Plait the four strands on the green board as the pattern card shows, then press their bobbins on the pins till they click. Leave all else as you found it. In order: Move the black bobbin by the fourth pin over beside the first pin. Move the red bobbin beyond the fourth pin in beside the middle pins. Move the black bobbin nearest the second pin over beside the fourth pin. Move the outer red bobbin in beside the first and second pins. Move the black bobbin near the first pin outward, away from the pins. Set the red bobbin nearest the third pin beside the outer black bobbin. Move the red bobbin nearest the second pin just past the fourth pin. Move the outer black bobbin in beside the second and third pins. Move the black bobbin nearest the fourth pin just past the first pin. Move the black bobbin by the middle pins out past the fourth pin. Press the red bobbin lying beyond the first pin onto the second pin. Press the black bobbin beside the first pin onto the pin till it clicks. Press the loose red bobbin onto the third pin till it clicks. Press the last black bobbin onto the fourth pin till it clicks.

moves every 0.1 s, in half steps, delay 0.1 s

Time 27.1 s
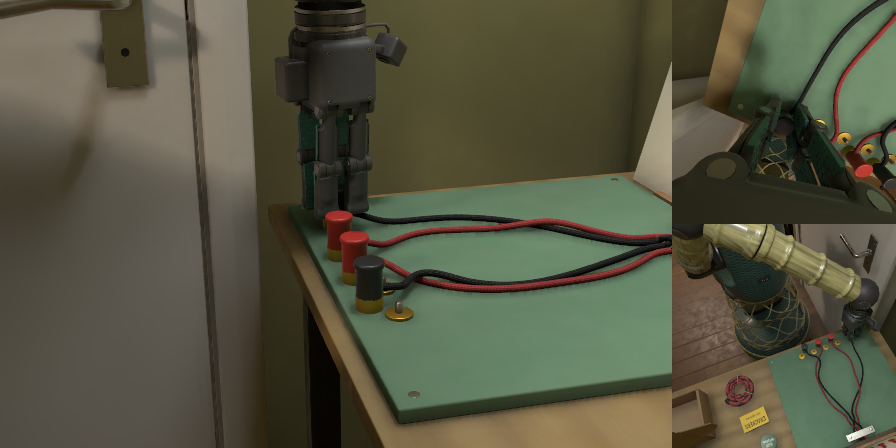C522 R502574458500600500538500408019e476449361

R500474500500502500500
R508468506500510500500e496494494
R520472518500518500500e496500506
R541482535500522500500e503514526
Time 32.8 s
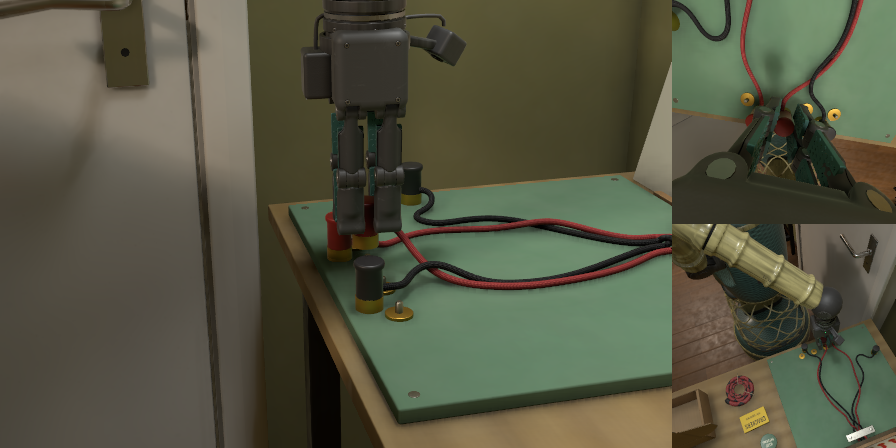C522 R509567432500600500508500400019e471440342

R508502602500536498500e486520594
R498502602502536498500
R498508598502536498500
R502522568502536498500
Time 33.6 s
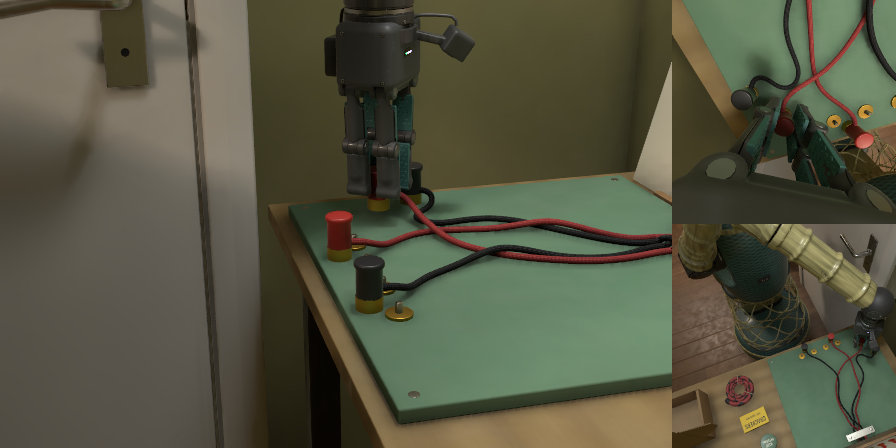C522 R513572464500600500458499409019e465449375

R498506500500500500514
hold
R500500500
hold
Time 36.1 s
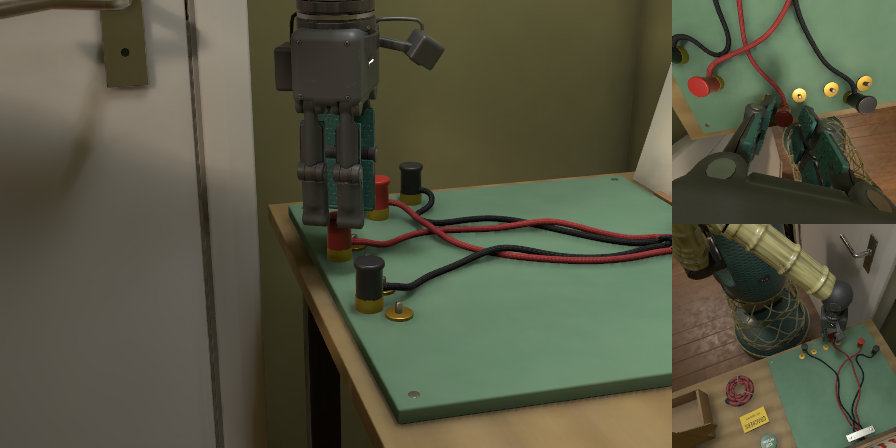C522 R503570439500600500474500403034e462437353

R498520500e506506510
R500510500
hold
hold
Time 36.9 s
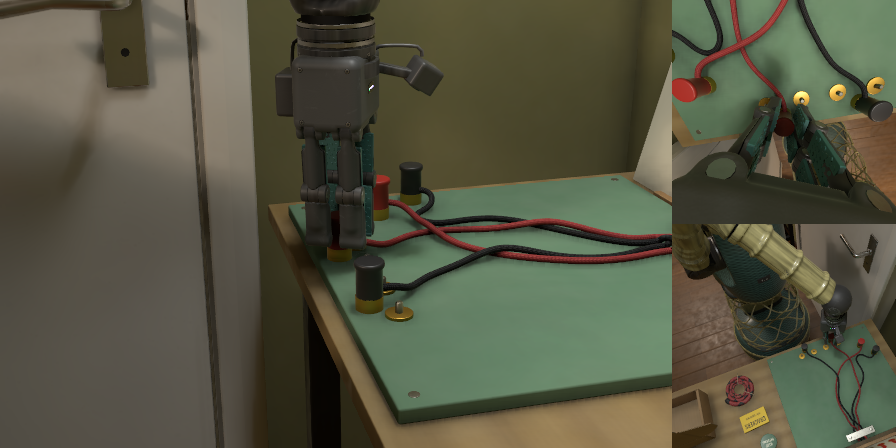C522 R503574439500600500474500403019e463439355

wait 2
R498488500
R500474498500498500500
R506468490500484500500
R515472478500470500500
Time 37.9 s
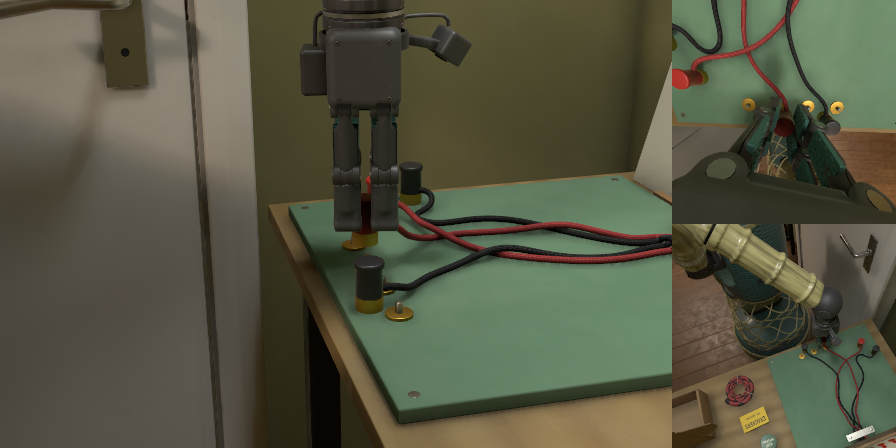C522 R510567428500600501500501400019e470439339

R532504403498464500500
R508508402498464500500
R496518428498464500500
R495526466498466500500
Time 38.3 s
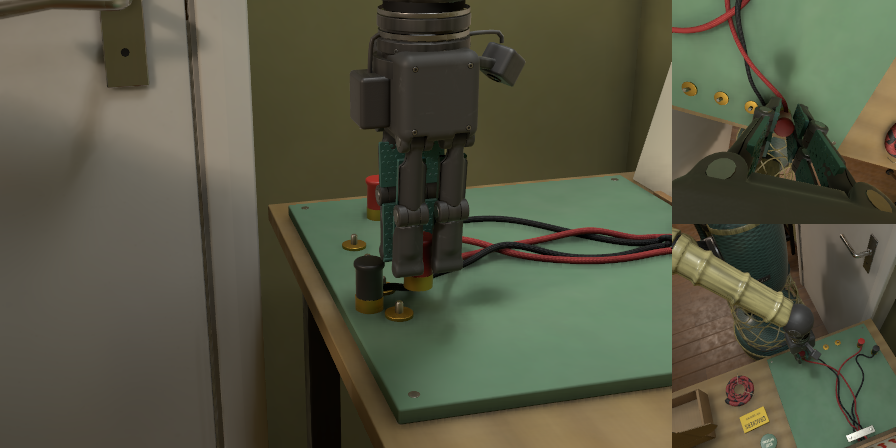C522 R517568407500600501527501404019e476441317

R498528490498478500500e522516490
R500518498e514510500
R500510500
R500506502500502500514
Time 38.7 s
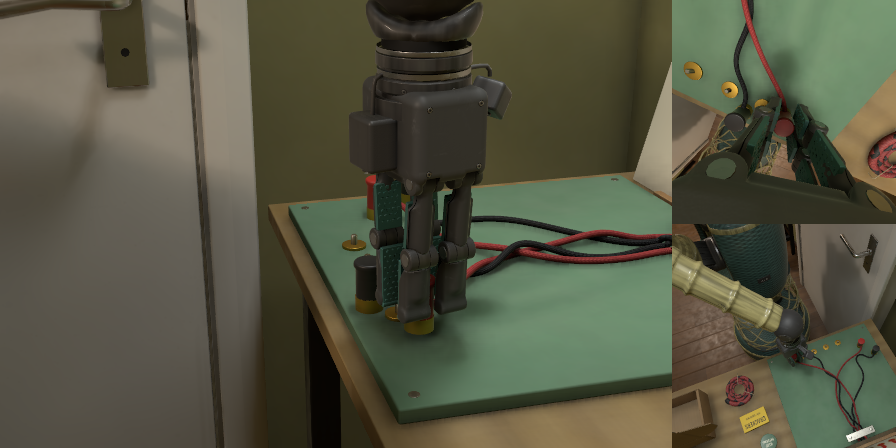C522 R517573402500600500543500410019e480444313

hold
R498500500500500500500
hold
hold
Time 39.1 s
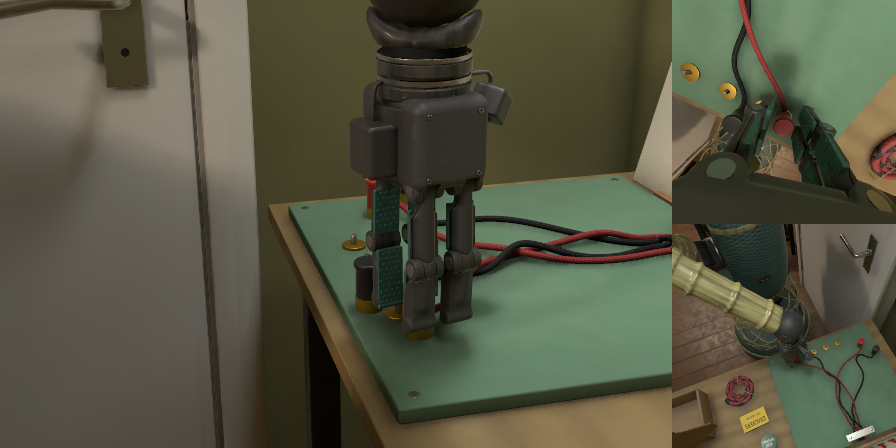C522 R517574402500600500542500409034e480444313

hold
R500480500
R500460502500502500500
R500454504500512500500
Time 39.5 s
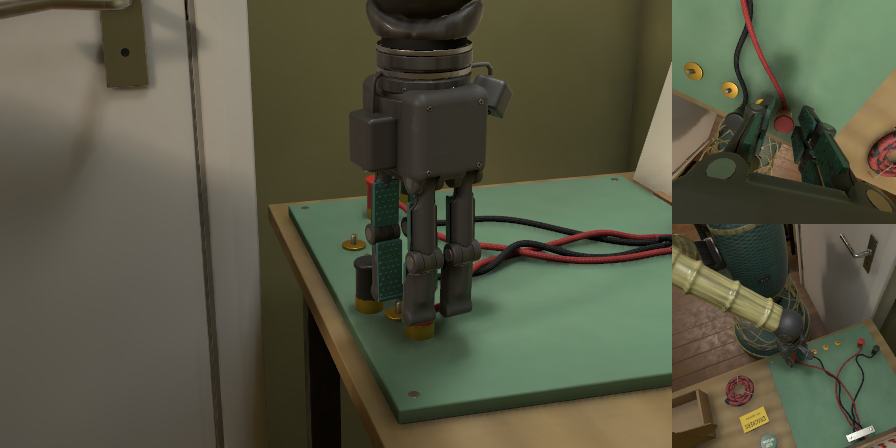C522 R517571402500600500542500409034e479444312

R500462514500522500500
R503474548500526500500e487490542
R504484582500526500500e496496576
R504494598500526500500e498500596
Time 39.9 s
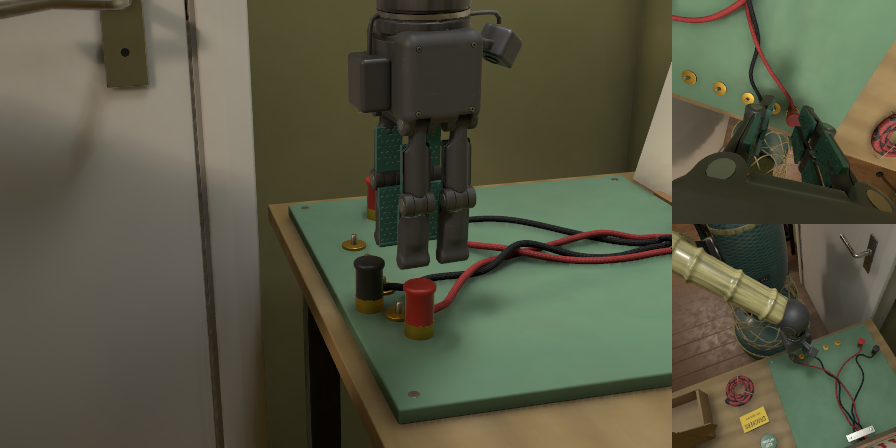C522 R517564409500600500527500404034e475441316

R504500600500528498500e498504598
R504500598500528498500
R506500598502526500500
R506500600502526500500
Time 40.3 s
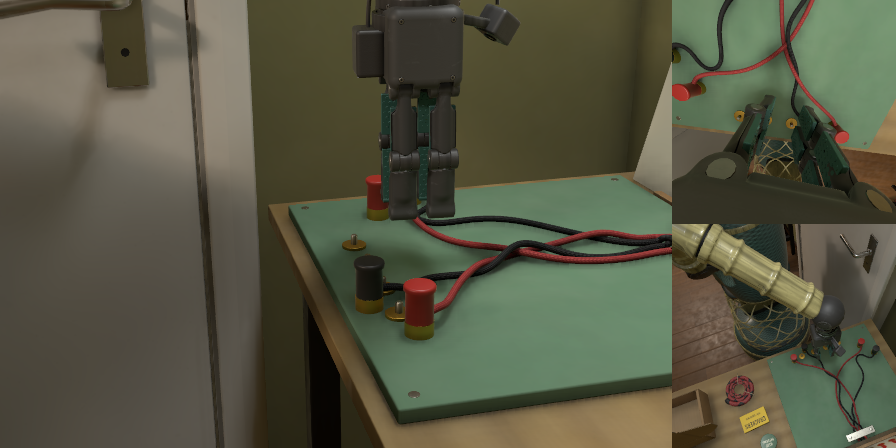C522 R518563431500600499507499400034e474441337

R504500600502528500500e494520590
R504500600502528500500e494524586
R504502598502526498500e492526586
R506502598502526498500e490528586
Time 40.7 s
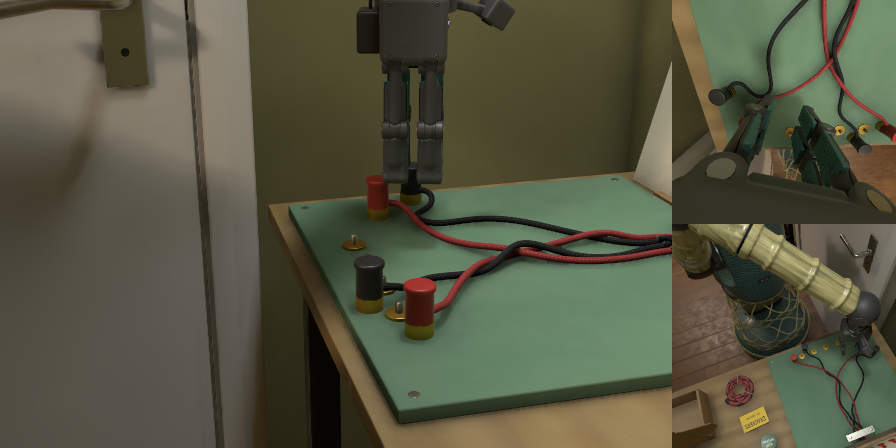C522 R519564450499600500488500401034e473446357

R504504594500526500500e490532584
R504506578502526500500e490528570
R503506556502526498500e489520550
R501502526502516498500e493510526
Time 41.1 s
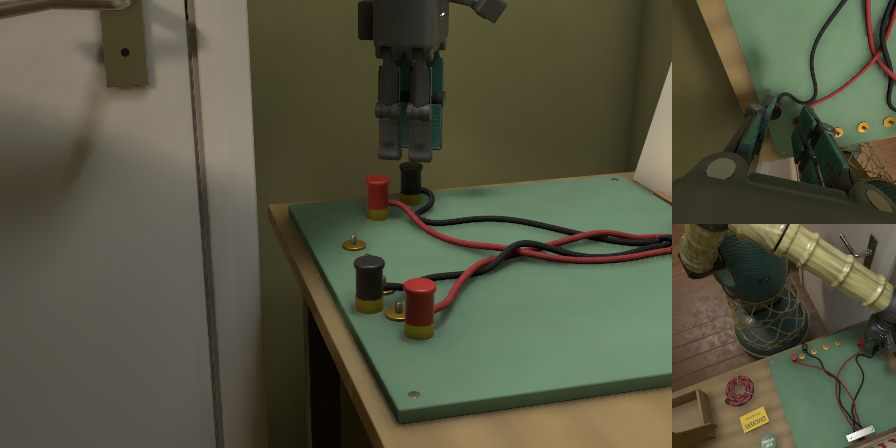C522 R521565472499600499466499406034e471452375

R500500508
hold
hold
R500518500
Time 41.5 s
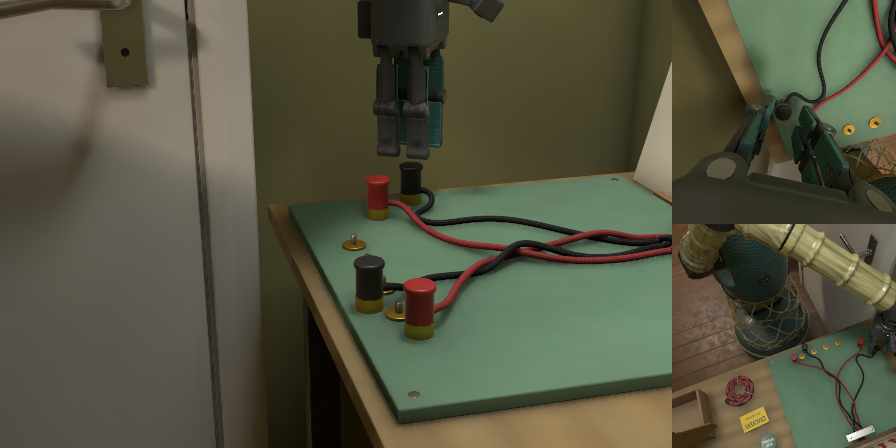C522 R521565474500600500462500408034e470454379

R500536500
R502540500
R502532500
R498520500
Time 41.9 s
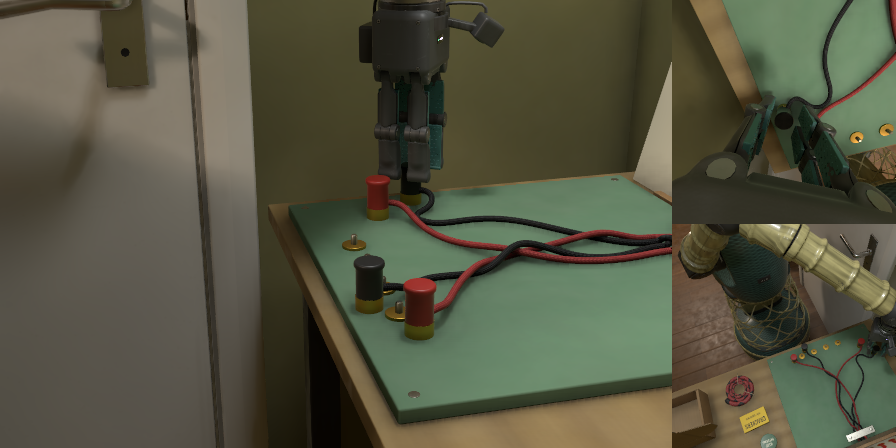C522 R521572474500600500462500407034e471456380

R498510500
R500504500
hold
R500500500500500500474
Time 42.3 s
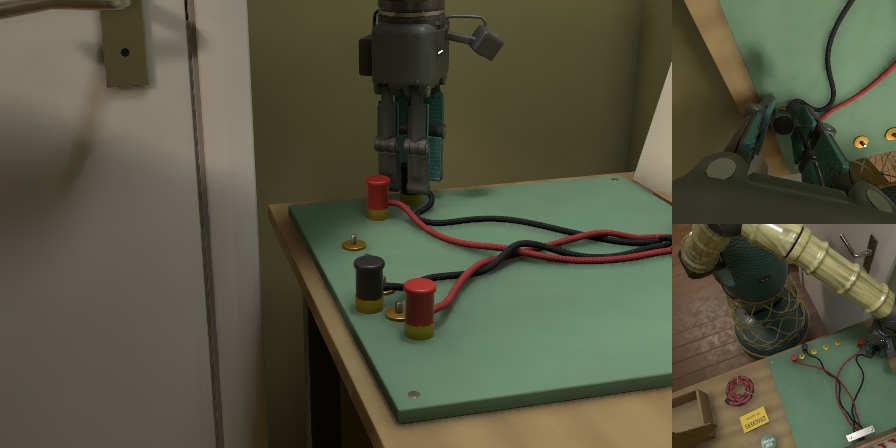C522 R521574474500600500462500407034e472457381

hold
hold
hold
hold
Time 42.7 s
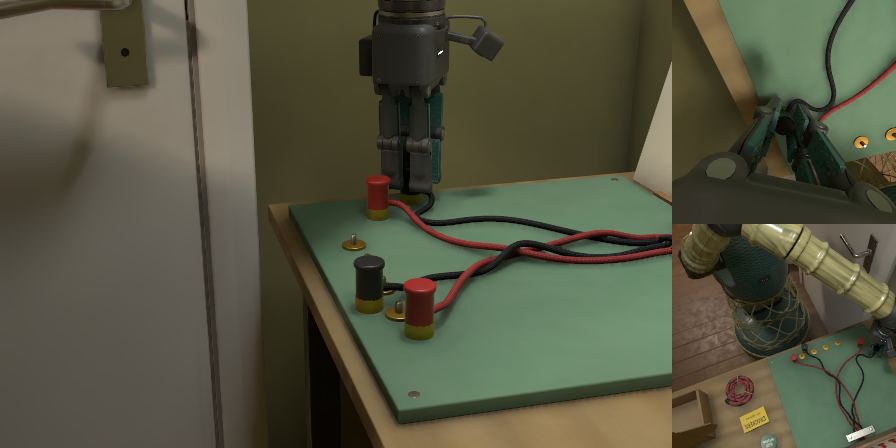C522 R521574474500600500462500407019e472457381

hold
R498486500
R500474500500498500500
R502468490500488500500
R501474472500476500500
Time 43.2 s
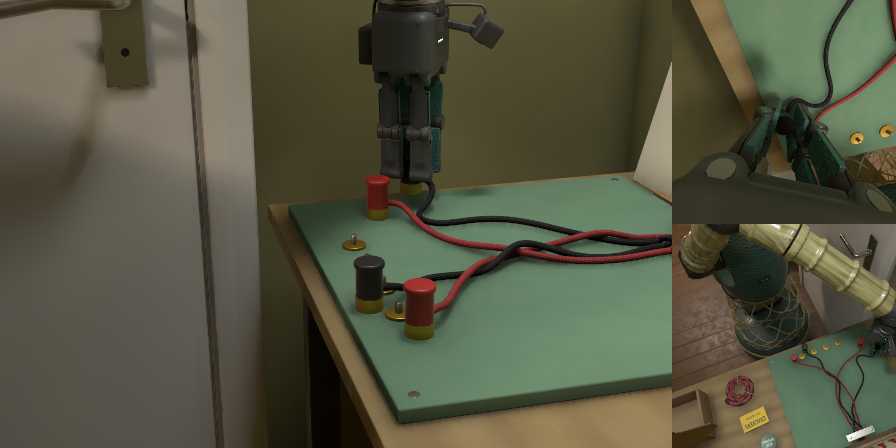C522 R521570474500600500464500407019e471456381

R503482438500470500500e521478436
R498488410498470502500e520470416
R482494400498470502500e510464412
R462498405498470500500e498462414
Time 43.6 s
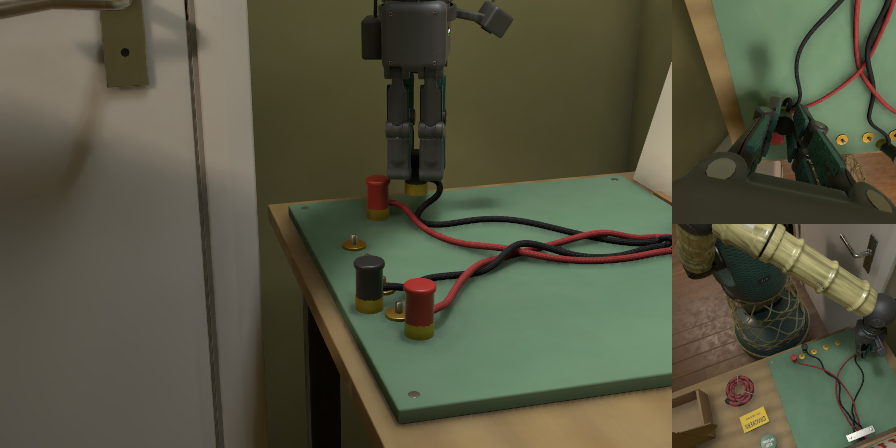C522 R521567459500600500485500401019e474450367

R452500407498470500500e492464414
R454500405498470502500
R458504403498470502500
R462510409500470502500
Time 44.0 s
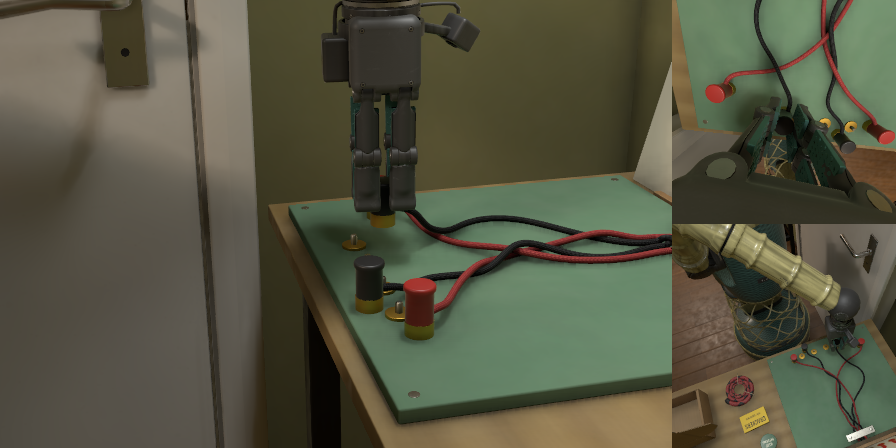C522 R512567441500600500505500400019e472443348

R475518437500470502500
R487528466498472500500
R496528490498482500500
R498520500e514510504
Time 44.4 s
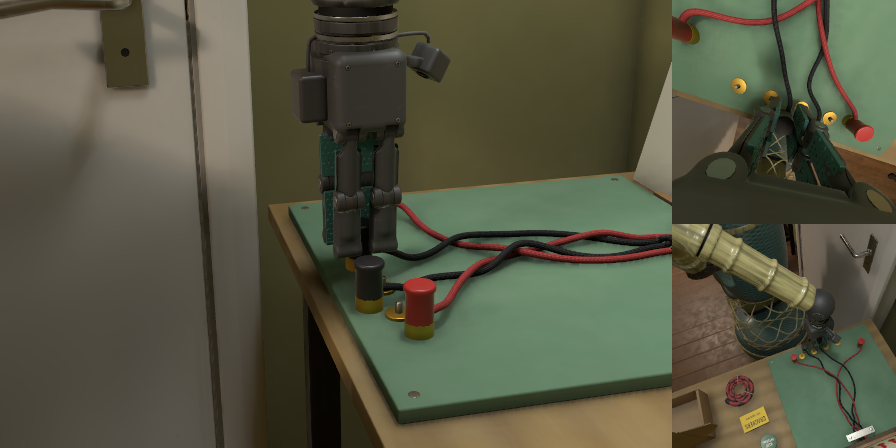C522 R506572426500600500529500404019e474441336

R500510500e508506504
R500506500500500500515e504502502
Re500502502
hold
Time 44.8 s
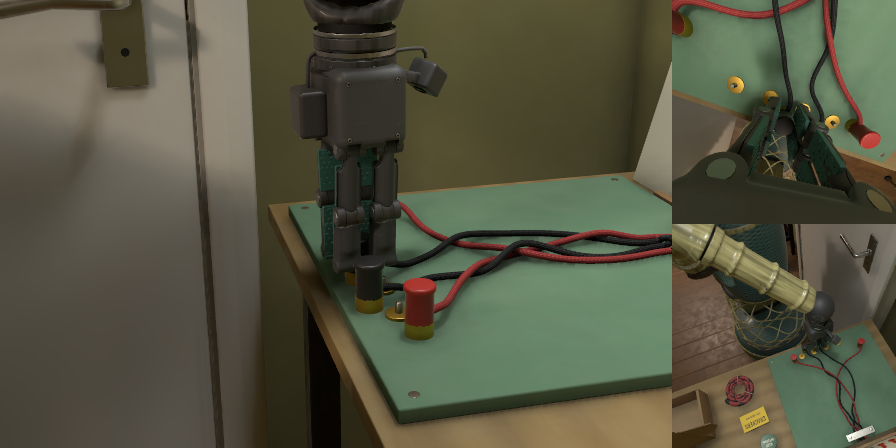C522 R506574426500600500530500405020e475442336

hold
hold
hold
R500480500
R500462500500502500500
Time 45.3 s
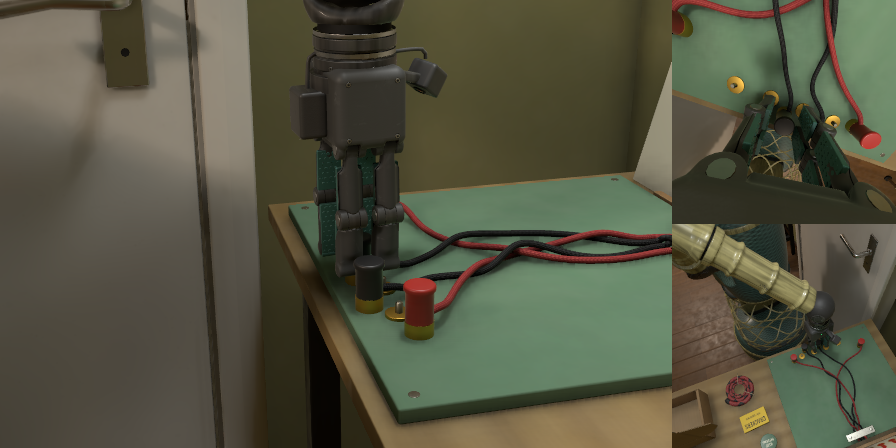C522 R506574426500600500530500405034e475442336

R500454496500506500500
R502462486500508500500
R509478450500510500500e487486450
R512492416500512500500e490490430
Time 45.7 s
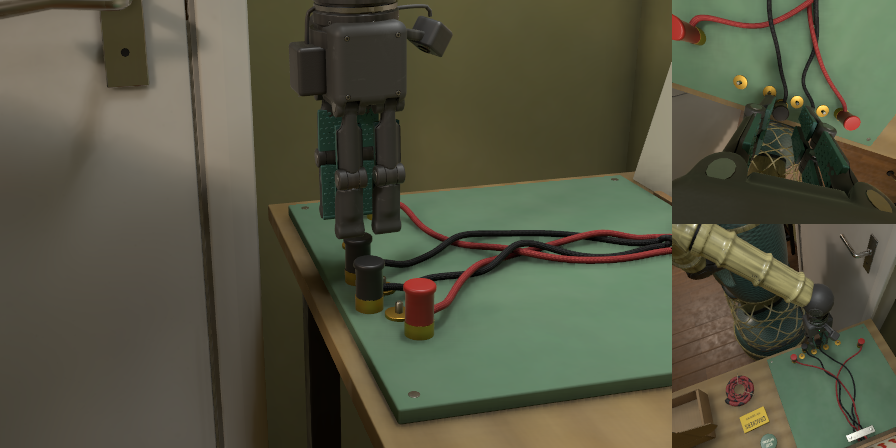C522 R506565425500600500527500404034e471439332

R509498436
hold
R500502504
R500502502498500500500
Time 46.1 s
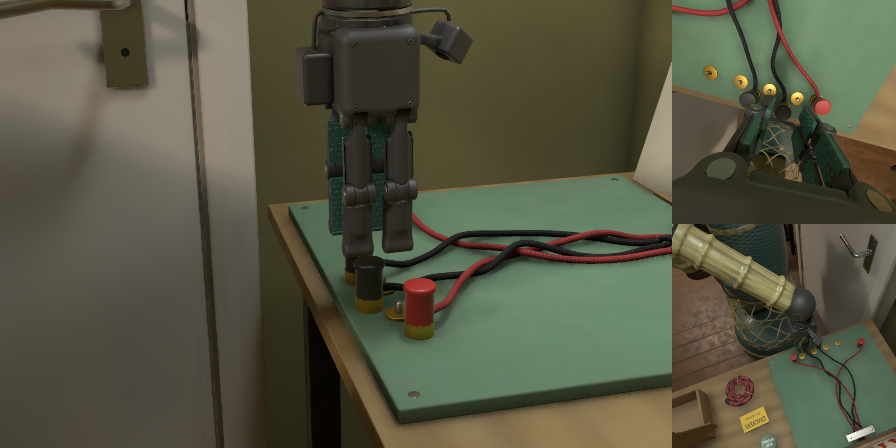C522 R508564413500600501522501402034e470437322

R500500498
hold
R500510502
R500530500
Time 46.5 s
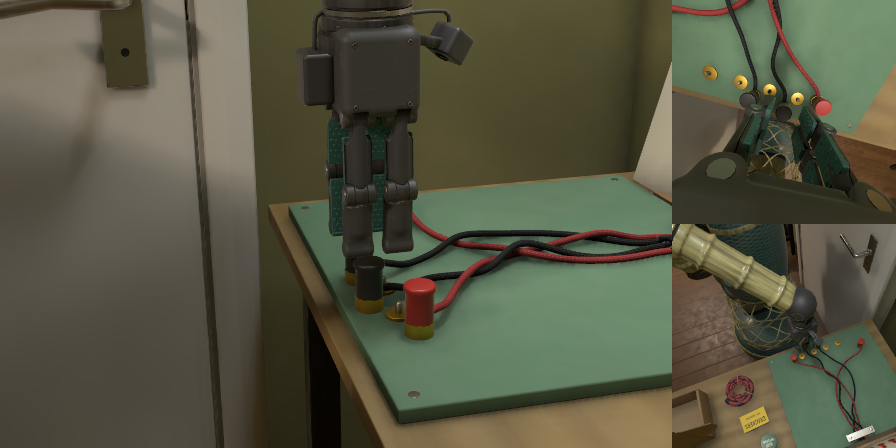C522 R508565413500600500522500402034e470437322

R500540500
R500538500
R498526500
R498514500
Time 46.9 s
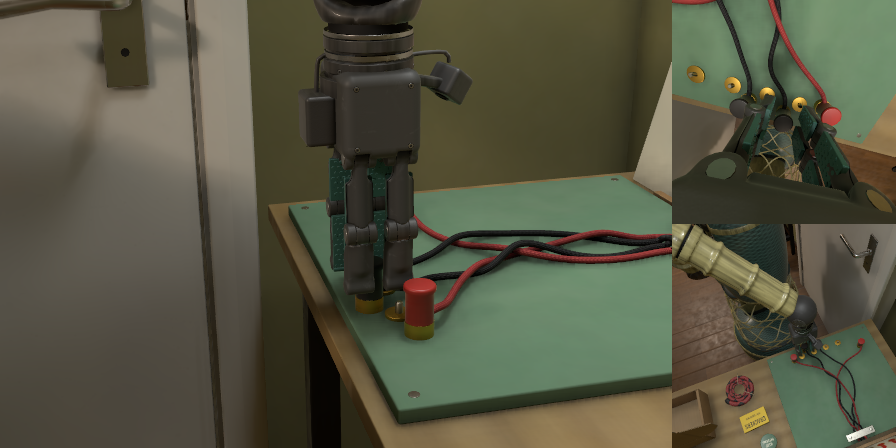C522 R508572413500600500522500402034e472439326

R500506500
hold
hold
R500500500500500500474
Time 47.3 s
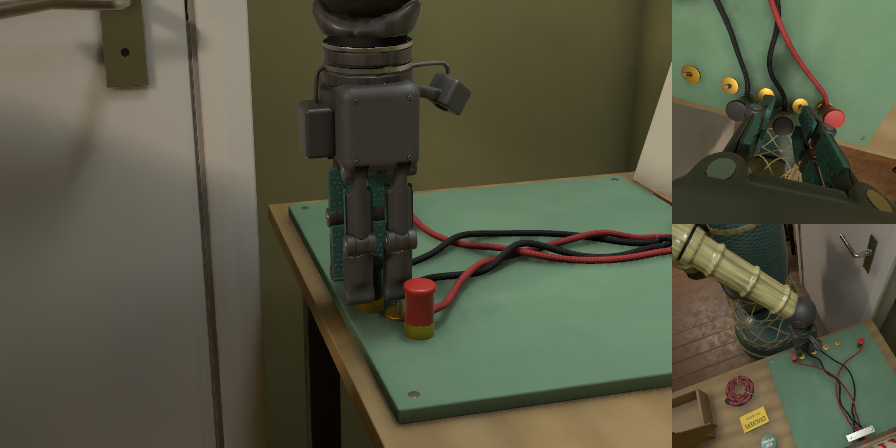C522 R508574413500600500522500402034e473439327

hold
hold
hold
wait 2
R498486502
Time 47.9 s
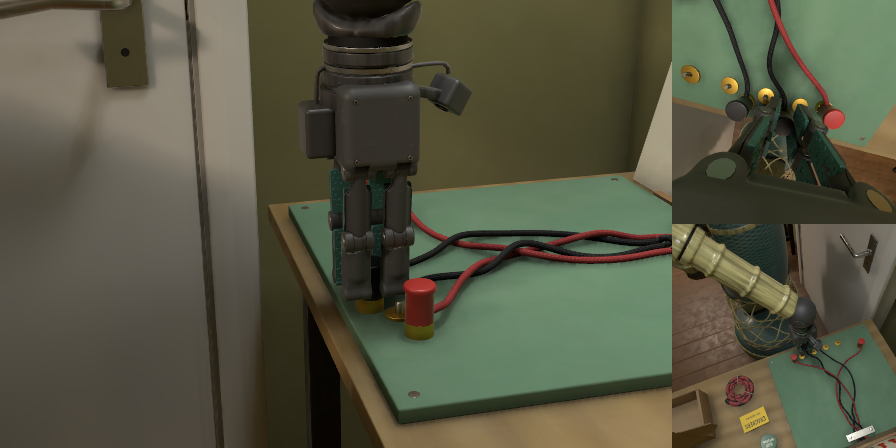C522 R508574413500600500522500402019e473439327

R500474502500502500500e496496486
R506470510500510500500
R516472522500520500500
R529480545500524500500
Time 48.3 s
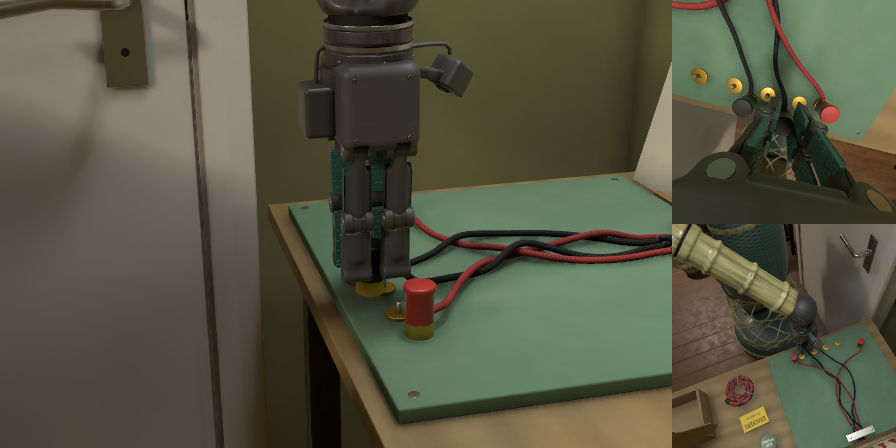C522 R509570414500600500518500402019e472439326

R537490565500524500500
R524498577500524500500e504512574
R498500582500524498500e492508576
R476498583500526498500
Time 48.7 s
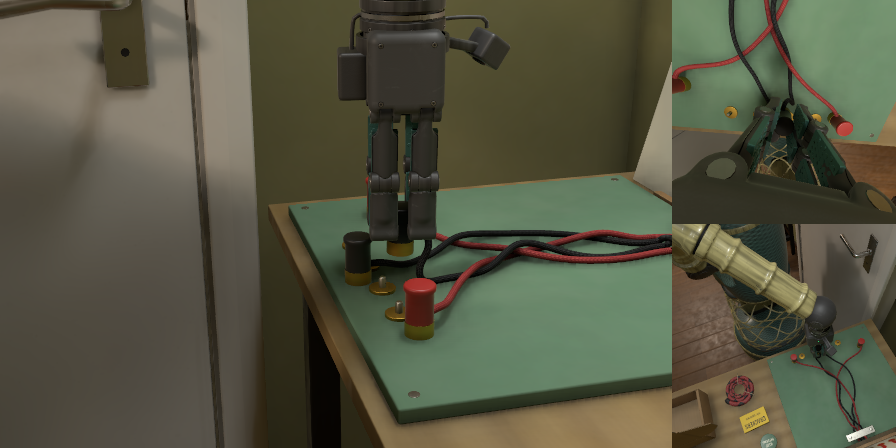C522 R515567427499600500500500400019e472440338

R468500581502526500500
R468504581502524500500
R468508577502524500500e474508571
R475518555502524500500e481510556
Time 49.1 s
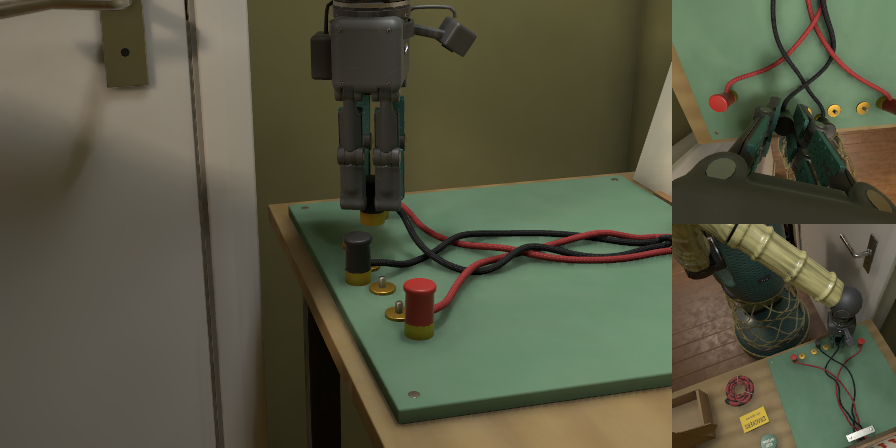C522 R509567445500600500481499402019e466441356

R489528528502522500500e487510540
R496526510502514500500e497508524
R498518502e504506510
R500510498e504504504
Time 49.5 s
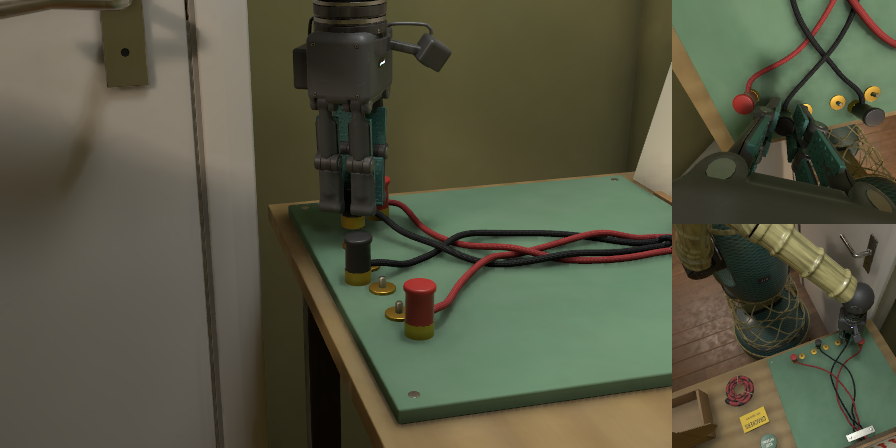C522 R506572453500600500466500406019e463443366

R500506498500500500515e502502502
R500502500e500502502
Re500500502
hold
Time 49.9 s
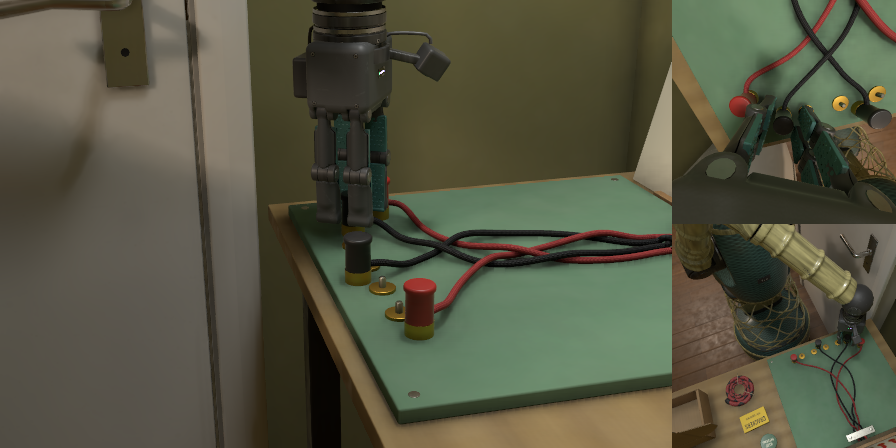C522 R506574453500600500466500406034e464443366

hold
hold
R500482500
R500462500500498500500
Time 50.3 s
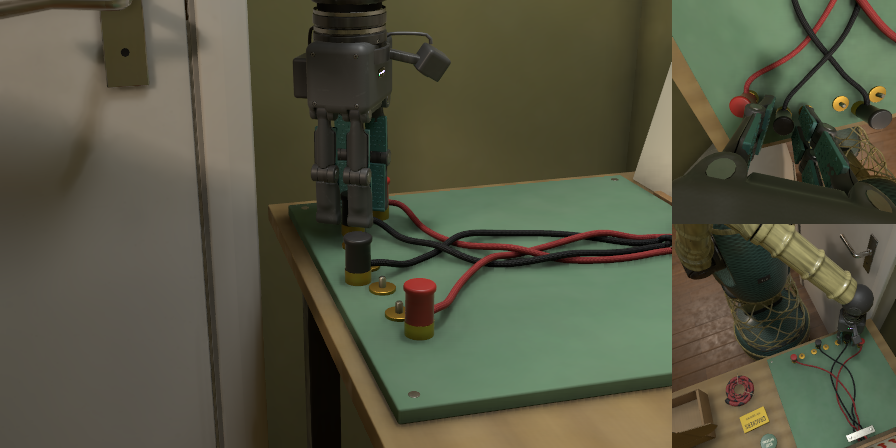C522 R506574453500600500466500406034e464443366

R498454496500490500500
R500460486500480500500e505490464
R501474458500474500500e513486442
R502486424498474500500e514482424
